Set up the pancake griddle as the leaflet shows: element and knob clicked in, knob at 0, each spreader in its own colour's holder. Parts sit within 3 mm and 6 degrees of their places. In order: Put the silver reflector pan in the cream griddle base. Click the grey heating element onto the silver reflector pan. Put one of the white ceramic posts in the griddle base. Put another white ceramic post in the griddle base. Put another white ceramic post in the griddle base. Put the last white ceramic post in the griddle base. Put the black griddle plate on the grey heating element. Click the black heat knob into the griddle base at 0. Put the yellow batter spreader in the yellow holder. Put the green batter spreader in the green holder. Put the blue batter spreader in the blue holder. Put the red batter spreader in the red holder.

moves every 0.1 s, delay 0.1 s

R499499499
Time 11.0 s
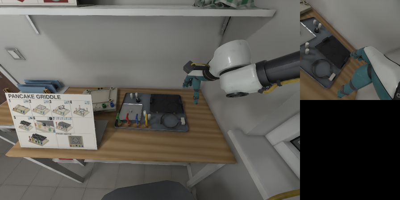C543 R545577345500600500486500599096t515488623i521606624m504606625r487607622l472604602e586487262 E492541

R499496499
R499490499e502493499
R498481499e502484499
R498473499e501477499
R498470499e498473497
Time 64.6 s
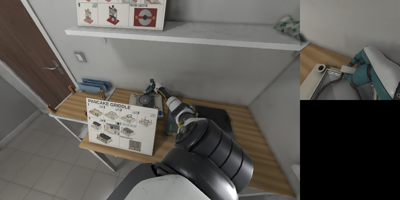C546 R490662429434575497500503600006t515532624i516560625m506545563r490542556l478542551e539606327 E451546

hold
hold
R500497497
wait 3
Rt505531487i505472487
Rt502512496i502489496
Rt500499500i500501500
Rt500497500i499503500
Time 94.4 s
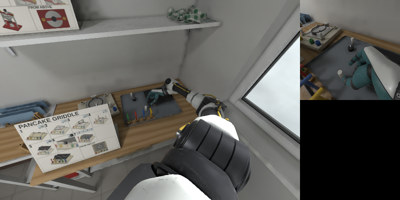C546 R498655396447574459438500579021t515522624i515572625m507544574r490540566l478539559e566593326 E451546

R490511493
R487516491
R486516491
R488515491
R490512492
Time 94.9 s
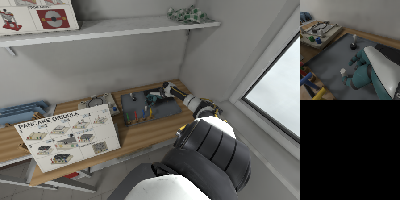C546 R494661393447574458438500579021t515522624i515572625m507544574r490540566l478539559e562599324 E451546

R493507494
R495505495
R497502496
hold
hold
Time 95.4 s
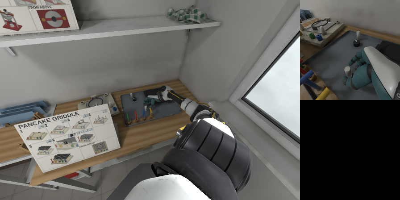C546 R491666391447574459438500579021t515522624i515572625m507544574r490540566l478539559e560603322 E451546

hold
Rt499505500i500495500
hold
Rt500504500i500495500
Rt500504500i500495500
Rt500504500i500495500
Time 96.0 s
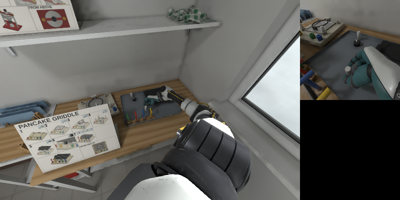C546 R491666390447574459438500579014t515526624i515568625m507544574r490540566l478539559e560603322 E451546

Rt500504500i500495500
Rt500504500i501495500
Rt500504500i501495500
Rt500502500i501494500
Rt500504499i500495499
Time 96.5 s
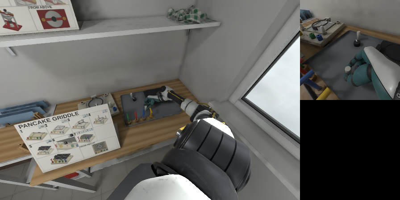C546 R491666390447574459438500579006t515531625i516561626m507544574r490540566l478539559e560603322 E451546

Rt501509497i501491496m500500498r500501498l501500498
Rt502514496i502488495m500500497r500500497
Rm500500497l501500497
Ri502488496m500500497r500500497
R499494499t501513496m500500497r500500497l500500498
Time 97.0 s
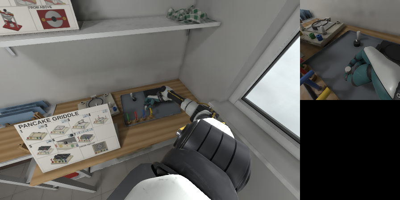C546 R491666390447574459438500579004t515532624i516559625m507544571r490540563l479539557e560603322 E451546

R499488499m500500497r500500497l500500498
R500481500
R502474502500501499500m500500497r500500497l500501498
R505468508500505499500
R510464517500510500500m500500497r499501498l500501498
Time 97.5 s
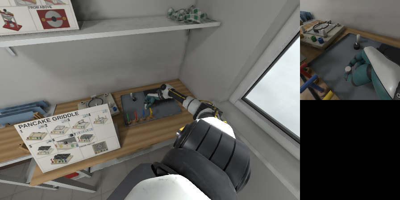C546 R491659391447574459439500579004t515532624i516559625m507544567r491540559l479540554e564599323 E451546

R513464524500513500500
R515466527500514500500m500501497r500501499l500501498
R514472525500513500500
R512477520500512500500r500501499
R507485513501508501500
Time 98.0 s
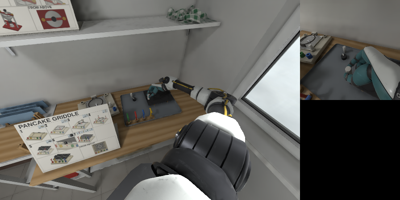C546 R497643403440575470456501590005t515532624i516559625m507545563r490541557l478541551e572584327 E451546

R503492506
R500497501500501500500t502513496r500502499
hold
R499498498
hold
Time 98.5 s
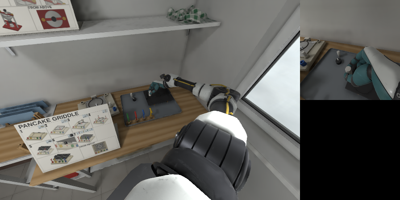C546 R499640407438574475463500593005t515532624i516559625m507545562r490543556l478542551e573580328 E451546

B502500506
B505499518
B509498531
B513497543
B516496553
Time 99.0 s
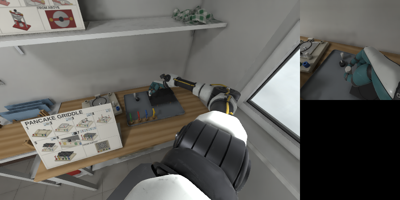C545 R499639408438574475463500593005t515532624i516559625m507545562r490543556l478542551e572580329 E451546

B518496562
B521496568
B522496574
B523496577
B523496578
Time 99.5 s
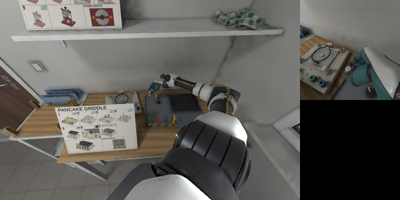C546 R499640407438574475463500593005t515532624i516559625m507545562r490543556l478542551e573580328 E451546

B523496576
B522496573
B520497566
B518497559
B514497548
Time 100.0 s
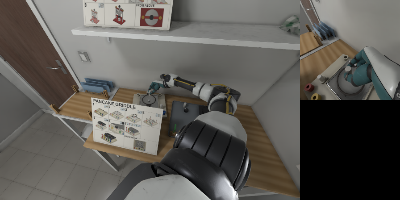C546 R499640407438574475463500593005t515532624i516559625m507545562r490543556l478542551e573580327 E451546

B511497538
B507498525
B504499513
hold
hold
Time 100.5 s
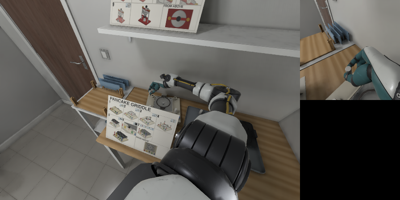C546 R499640407438574475463500593005t515532624i516559625m507545562r490543556l478542551e574579327 E451546

hold
hold
hold
R501500505500504500500
R504502511500508500500
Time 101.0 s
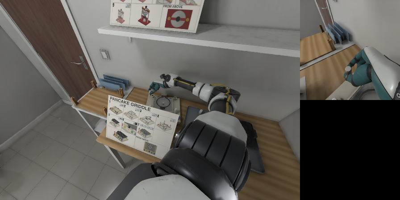C546 R499640407438574475463500593005t515532624i516559625m507545562r490543556l478542551e573580328 E451546

R507504516500511500500
R508505519500513500500
R508507522500515500500
R509509522500516500500
R508514520501514500500
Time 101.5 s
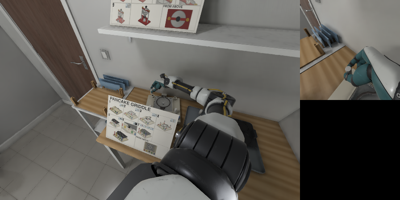C546 R503643416434574487481501598005t515532624i516559625m507545562r490543556l478542551e570587326 E451546

R507517516501512500500
R503519507
R500518501
R498510498
R499503498
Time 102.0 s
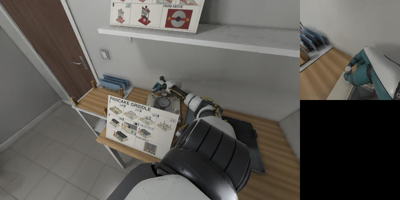C546 R506652424433574498497500600005t515532624i516559625m507545562r490543556l478542551e563597324 E451546

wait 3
R499498498
hold
R498498497
hold
hold
